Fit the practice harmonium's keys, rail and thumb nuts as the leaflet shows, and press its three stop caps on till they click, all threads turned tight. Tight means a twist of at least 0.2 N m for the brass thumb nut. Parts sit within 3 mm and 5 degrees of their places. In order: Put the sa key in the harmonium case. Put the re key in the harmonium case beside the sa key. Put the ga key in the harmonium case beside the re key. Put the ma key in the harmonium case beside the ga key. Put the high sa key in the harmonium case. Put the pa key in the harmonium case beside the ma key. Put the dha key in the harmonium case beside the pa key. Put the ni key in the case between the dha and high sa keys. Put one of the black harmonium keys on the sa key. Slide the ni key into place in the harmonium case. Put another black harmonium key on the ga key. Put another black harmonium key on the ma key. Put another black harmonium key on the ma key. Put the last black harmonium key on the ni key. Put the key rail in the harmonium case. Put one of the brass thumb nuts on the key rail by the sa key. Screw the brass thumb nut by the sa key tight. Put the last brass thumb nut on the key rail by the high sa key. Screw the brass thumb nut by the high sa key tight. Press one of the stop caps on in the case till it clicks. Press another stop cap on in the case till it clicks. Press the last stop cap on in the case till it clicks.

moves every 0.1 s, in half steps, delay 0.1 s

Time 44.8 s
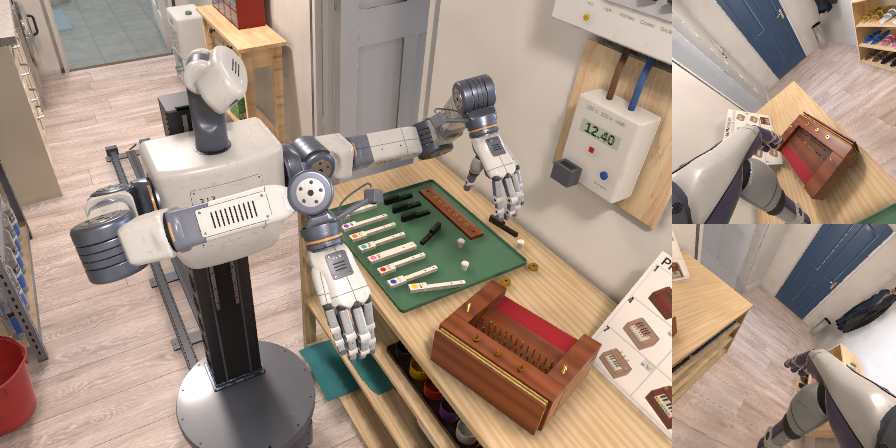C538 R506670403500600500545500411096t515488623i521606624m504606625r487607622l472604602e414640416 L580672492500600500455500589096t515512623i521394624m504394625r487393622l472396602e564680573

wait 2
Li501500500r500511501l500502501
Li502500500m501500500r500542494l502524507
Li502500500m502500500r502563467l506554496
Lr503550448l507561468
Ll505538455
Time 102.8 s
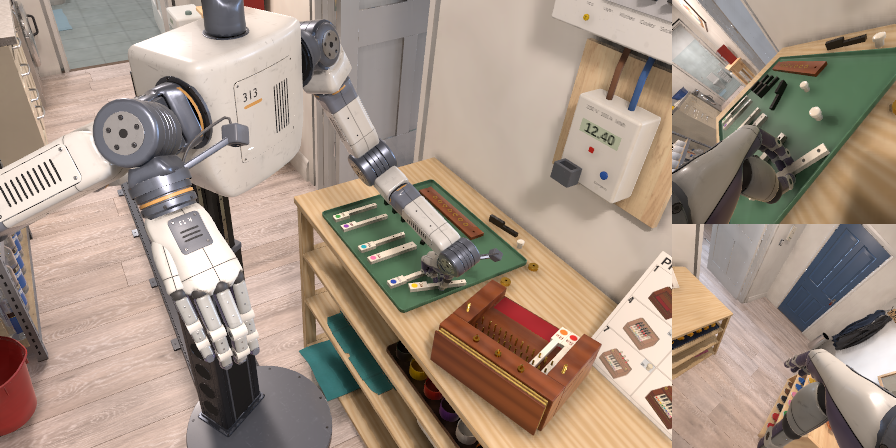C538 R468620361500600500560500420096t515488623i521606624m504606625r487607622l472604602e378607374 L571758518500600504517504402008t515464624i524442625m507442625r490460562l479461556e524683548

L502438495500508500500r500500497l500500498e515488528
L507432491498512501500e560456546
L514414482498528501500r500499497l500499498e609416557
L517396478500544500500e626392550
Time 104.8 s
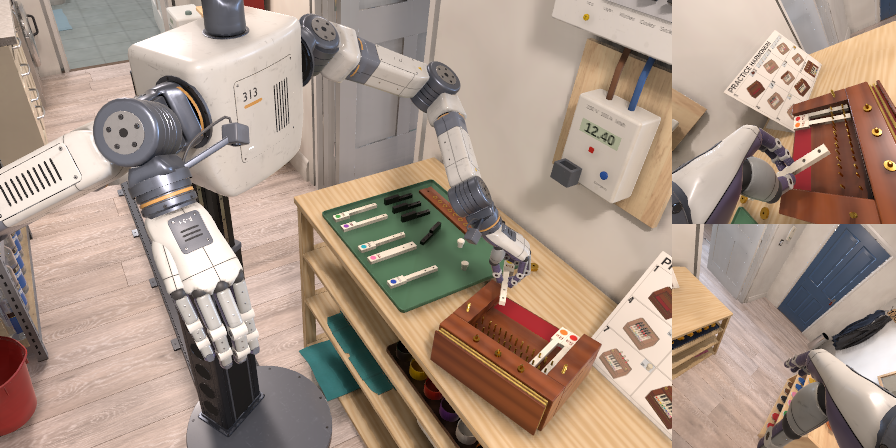C538 R468620361500600500560500420096t515488623i521606624m504606625r487607622l472604602e377607374 L598717477502600497405503532008t515464624i523442626m507442625r490457556l478458551e560642565

L536524443497532499500
L536532443496528501500
L534536444498524501500
L535540446498522501500e508506433
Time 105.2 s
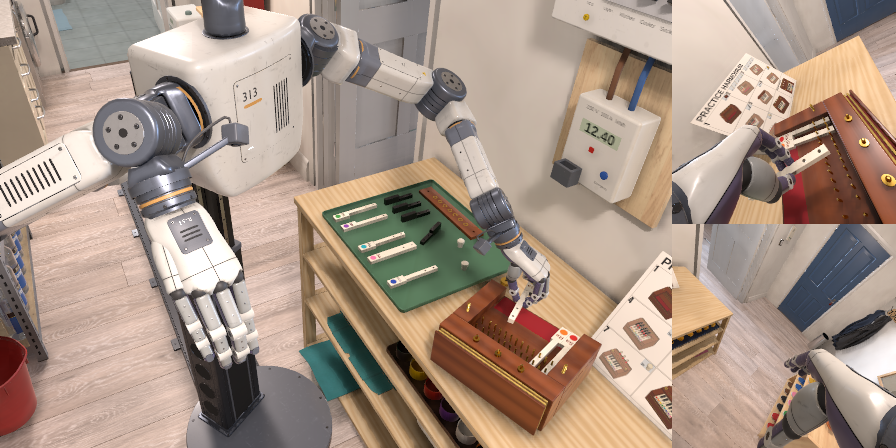C538 R468620361500600500560500420096t515488623i521606624m504606625r487607622l472604602e377607374 L605722466501600496416503554008t515464624i523442626m507442625r490457556l478458551e563643555

L531534452498518501500
L526530462498512501500
L516522475499508498500
L510514486499504498500
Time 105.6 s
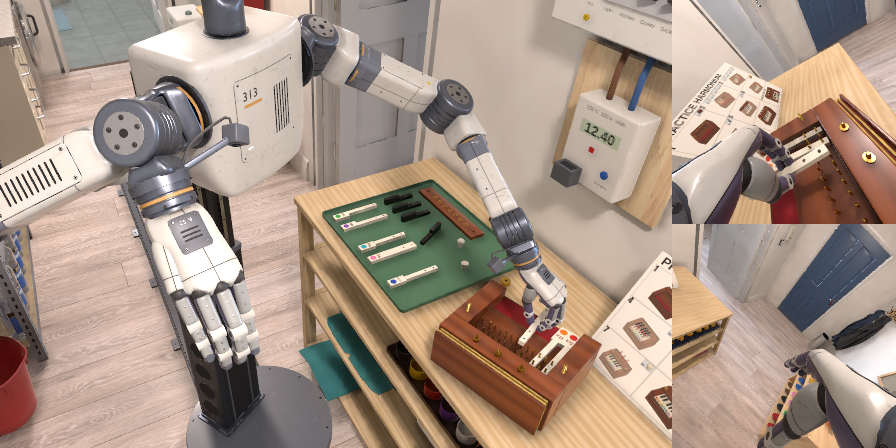C538 R468620361500600500560500420096t515488623i521606624m504606625r487607622l472604602e377607374 L611729456500600495424503565008t515464624i523442626m507442625r490457556l478458551e564644542

L504504494
hold
hold
hold
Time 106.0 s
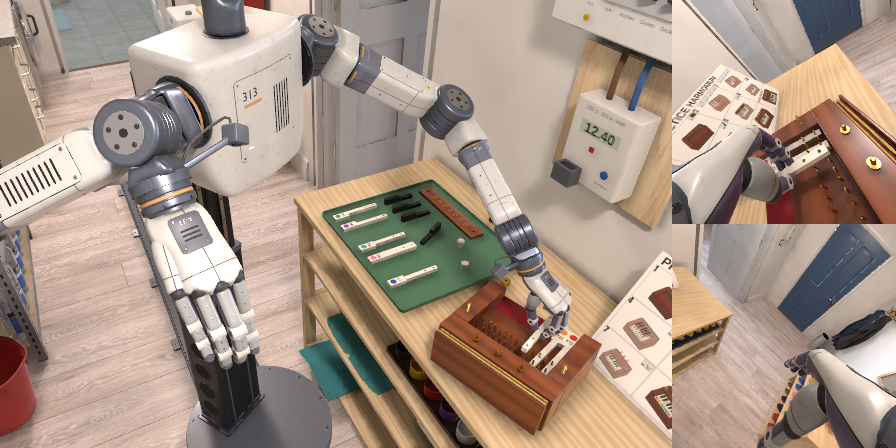C538 R468620361500600500560500420096t515488623i521606624m504606625r487607622l472604602e377607374 L612731454501600495425504566008t515464624i523442626m507442625r490457556l478458551e564645539

hold
L497504499500504500500
L496508500500506500500
L496510500499506498500
L496510501
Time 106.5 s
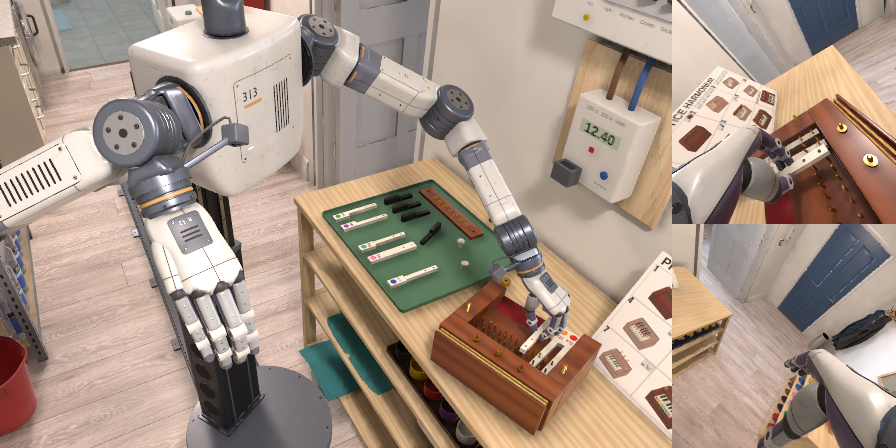C538 R468620361500600500560500420096t515488623i521606624m504606625r487607622l472604602e377607374 L612732454501600495427504568008t515464624i523442626m507442625r490457556l478458551e564645539

L498510501500502500500
L499510498
L499508498
L497510499500498500500
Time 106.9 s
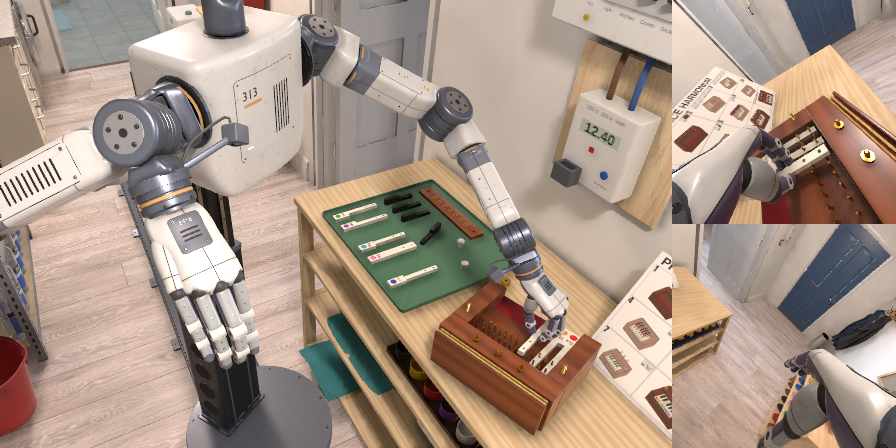C538 R468620361500600500560500420096t515488623i521606624m504606625r487607622l472604602e377607374 L611734454501600495428504569008t515464624i523442626m507442625r490457556l478458551e563646539

L498508501500496500500
L498510501
L500508500500500500500
L501510497500506500500
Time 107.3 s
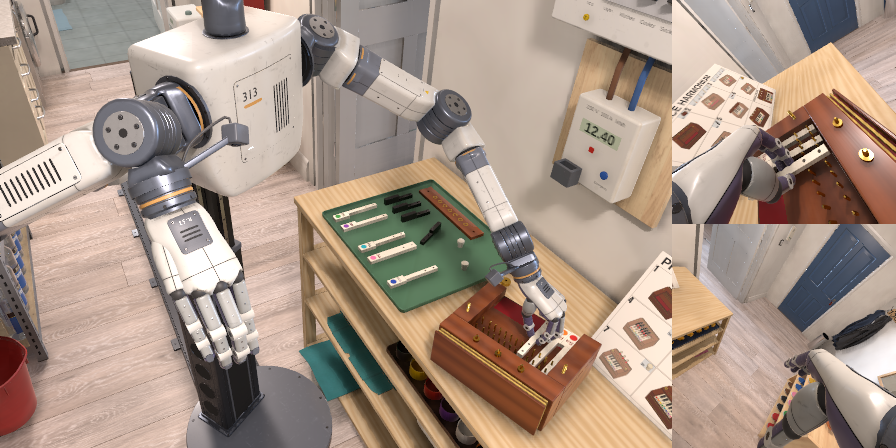C538 R468620361500600500560500420096t515488623i521606624m504606625r487607622l472604602e377607374 L611736454501600495427504568008t515464624i523442626m507442625r490457556l478458551e562648538

L503508497500508500500
hold
L500500500500502500500
Lt503484494m499509496
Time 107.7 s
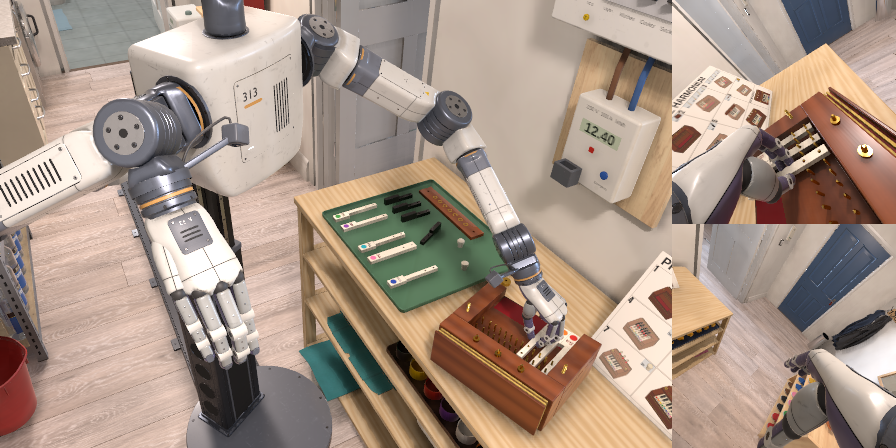C538 R468620361500600500560500420096t515488623i521606624m504606625r487607622l472604602e377607374 L611737453501600495429504570008t515464624i523442626m507442625r490457556l478458551e562647536

hold
Lt503485495i499509497m499508497
Lt501493498i500504499m500503499
Lt499500500i500499500m500499500
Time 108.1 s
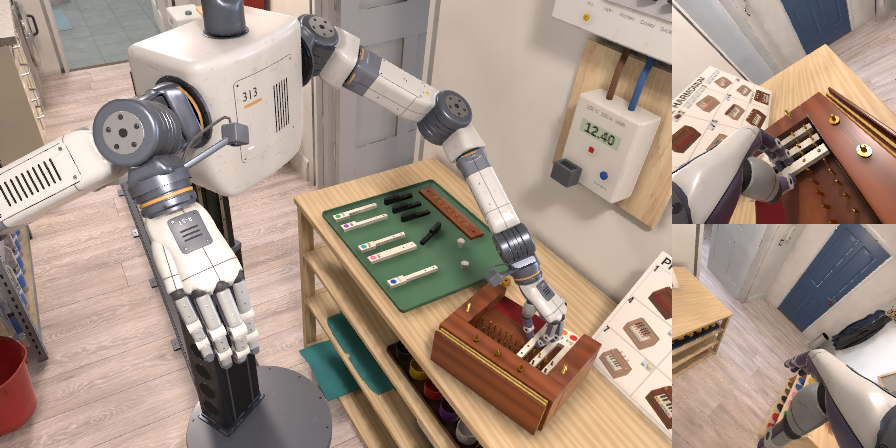C538 R468620361500600500560500420096t515488623i521606624m504606625r487607622l472604602e377607374 L611737453500600495429504571008t516465624i524442626m506442625r490457556l478458551e562647537

Lt499502500i499497500m500497500
L500500500
hold
hold
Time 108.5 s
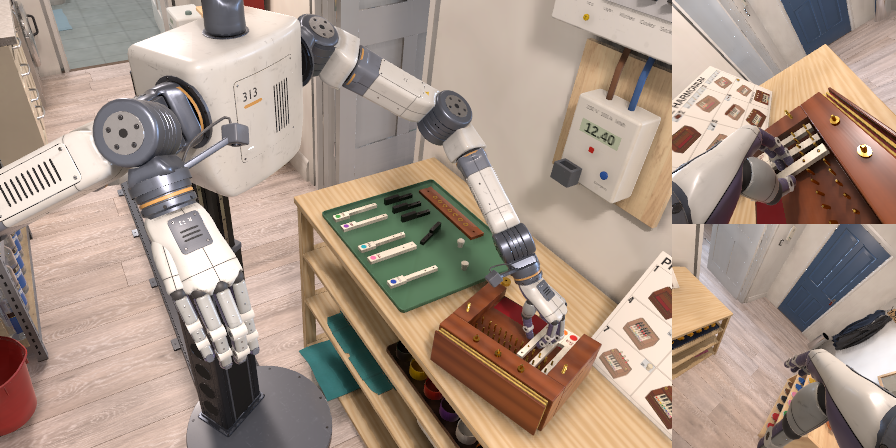C538 R468620361500600500560500420096t515488623i521606624m504606625r487607622l472604602e377607374 L611737453500600495429504571013t515467624i523440626m507439625r490457556l478458551e562647537

Lr500500503l501502503
Lr500501504l501503504
L500486500i501500500r500502507l500501504
L500466500r500501504l500501502
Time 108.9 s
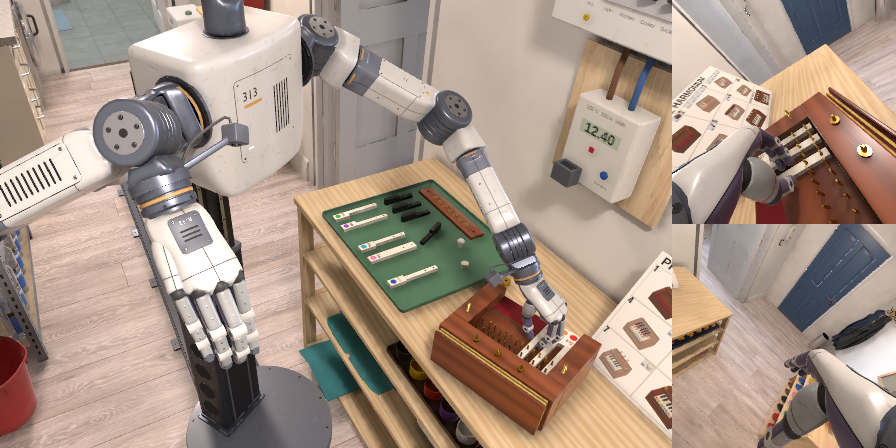C538 R468620361500600500560500420096t515488623i521606624m504606625r487607622l472604602e377607374 L611737453500600495429504571013t515467624i523439626m507439625r490458559l479460554e562647537

L498442507500504500500r500499503l500500502
L491424516500510500500r500500502e522450547
L477430541500526500500r500500502l500500502e522438569
L460454564500542500500e515434580
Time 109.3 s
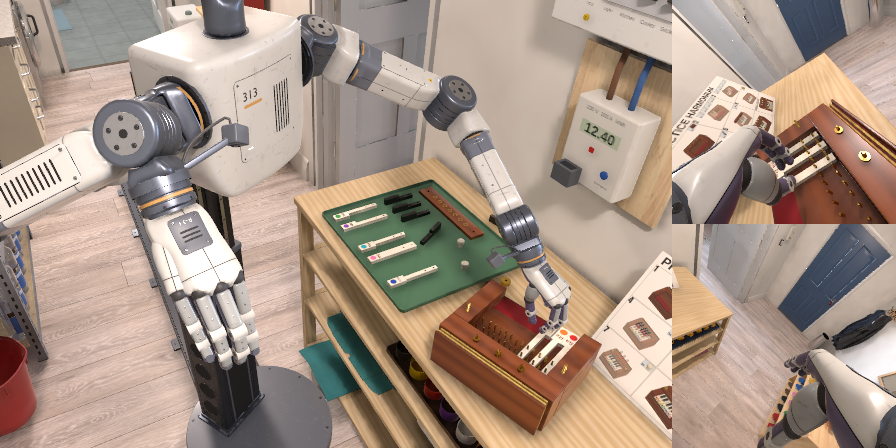C538 R468620361500600500560500420096t515488623i521606624m504606625r487607622l472604602e377607374 L610724455501600494433505574013t515467624i524439626m507439625r490459564l478460556e565641543

L452478576501550502500r500500502l501500502e509440574
L454492571501548502500e503450559
L459500567501544502500r500501501e497466553
L461502566500542500500l500501501e486492559
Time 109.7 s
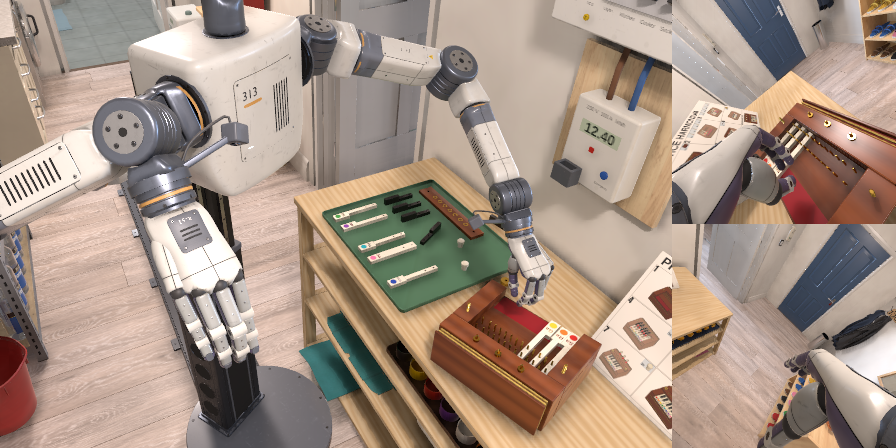C538 R468620361500600500560500420096t515488623i521606624m504606625r487607622l472604602e377607374 L601720470499600495461504592013t515467624i524439626m506439625r490459566l479460559e567630557

L454502571500548500500e468522574
L449502579500554500500e454540582
L445500592500560500500e451536579
L437500605500568500500
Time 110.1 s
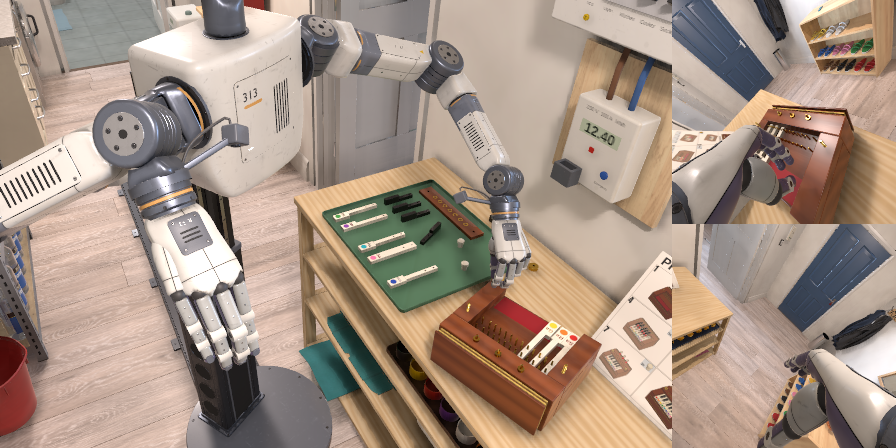C538 R468620361500600500560500420096t515488623i521606624m504606625r487607622l472604602e377607374 L592720485498600496494504600013t515467624i524439626m506439625r490460566l478461559e562632572

L427500618501578502500
L425500623499584503500
L424502625499586503500
L424504625500584500500
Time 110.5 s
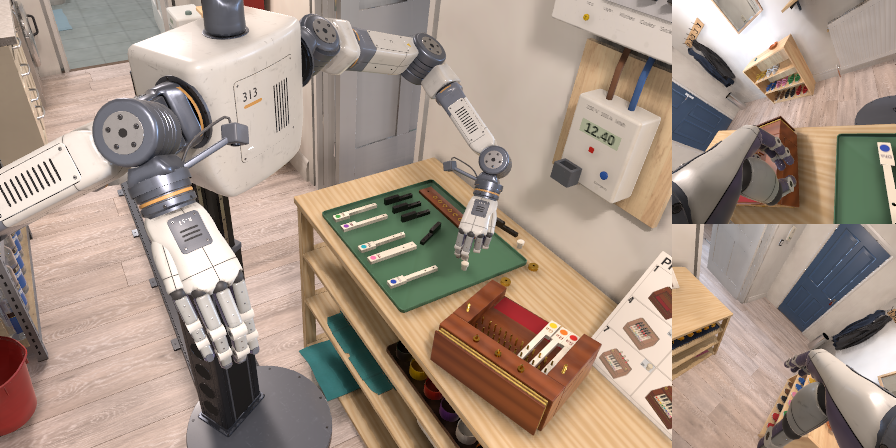C538 R468620361500600500560500420096t515488623i521606624m504606625r487607622l472604602e377607374 L577720509497600497548504588013t515467624i524439626m506439625r490460566l478461559e553632585

L422506626500584500500e483470534
L421514629503584501500
L422524626503584501500
L422536626503584501500
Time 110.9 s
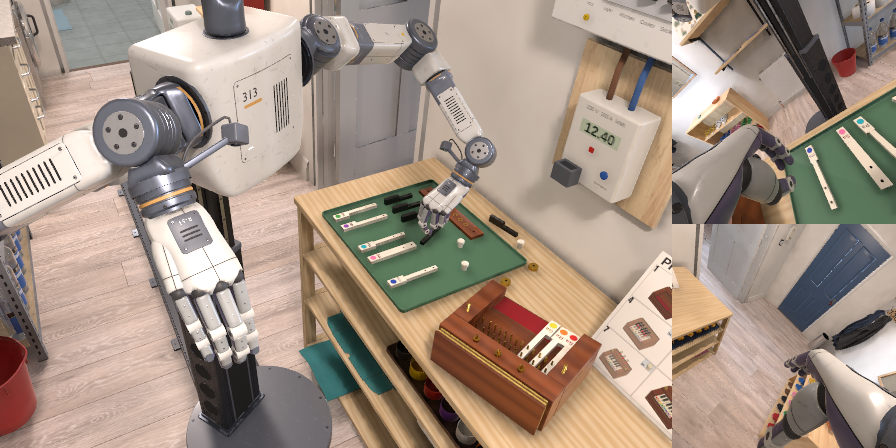C538 R468620361500600500560500420096t515488623i521606624m504606625r487607622l472604602e377607374 L561721534496600499589504546013t515467624i524439626m506439625r490460566l478461559e549626594

L423546628501584502500
L421556629503584501500
L421562629502584499500
L422564626500584500500
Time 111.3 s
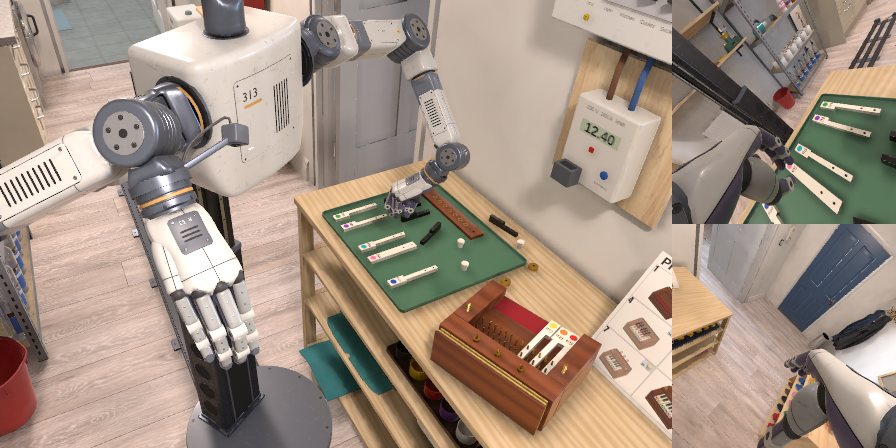C538 R468620361500600500560500420096t515488623i521606624m504606625r487607622l472604602e377607374 L545731560496600501599504489013t515467624i524439626m506439625r490460566l478461559e545624599

L423564628500584500500
L422562626502584499500
L424556621502582499500e490510506
L434546607500572500500e496512500
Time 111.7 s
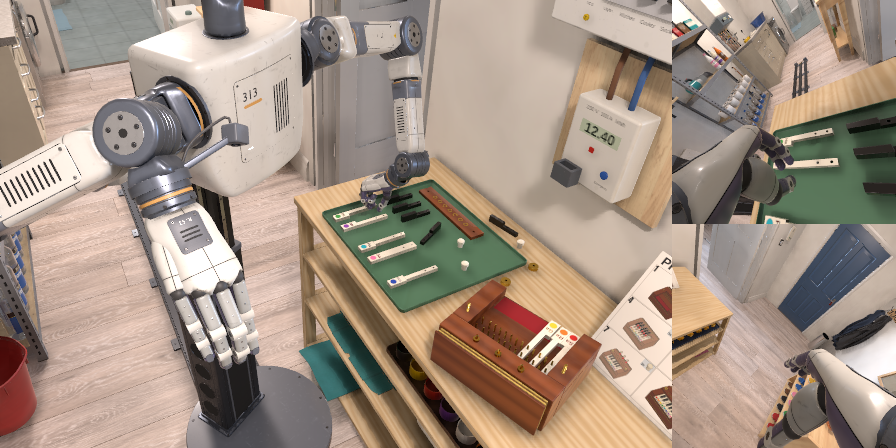C538 R468620361500600500560500420096t515488623i521606624m504606625r487607622l472604602e377607374 L529744586497600503576504435013t515467624i524439626m506439625r490460566l478461559e541625602

L447534585500558500500e494514500
L463522559500540500500
L477512535500524500500
L492506514
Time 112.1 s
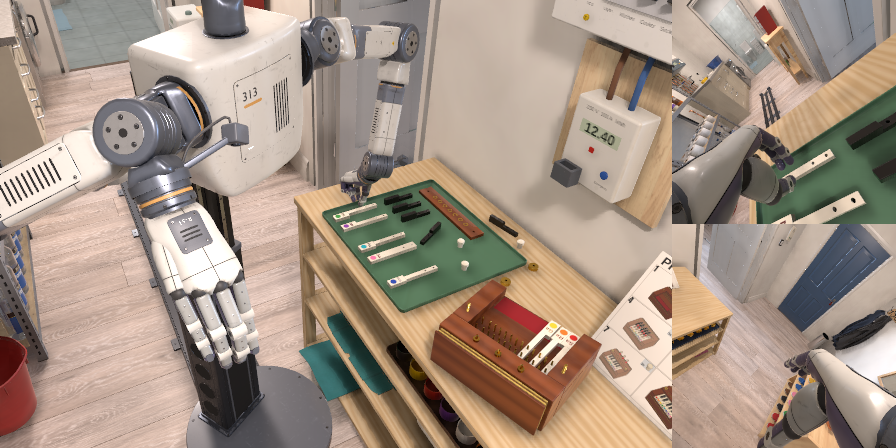C538 R468620361500600500560500420096t515488623i521606624m504606625r487607622l472604602e377607374 L519750601498600503548503412013t515467624i524439626m506439625r490460566l478461559e539627602

hold
L500500500502500499500
L500500500
hold
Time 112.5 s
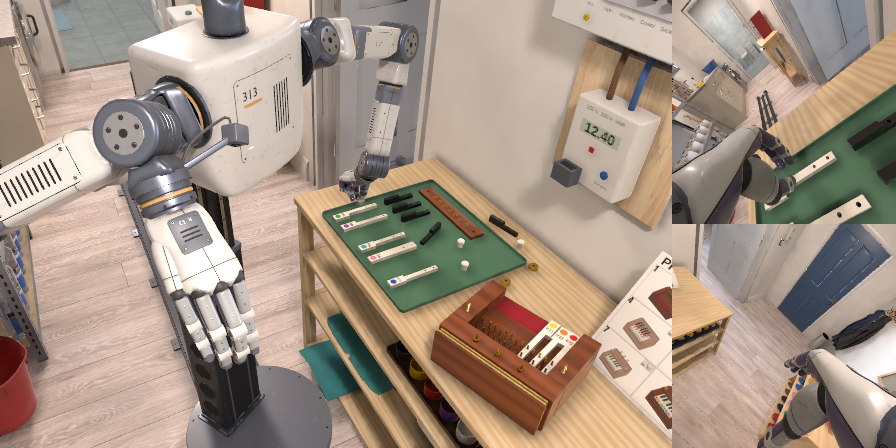C538 R468620361500600500560500420096t515488623i521606624m504606625r487607622l472604602e377607374 L518750602498600503545504411013t515467624i524439626m506439625r490460566l478461559e539628602

L500506500t500507500i500493500m500494500
L502516499
L502526499m500495500
L502526499
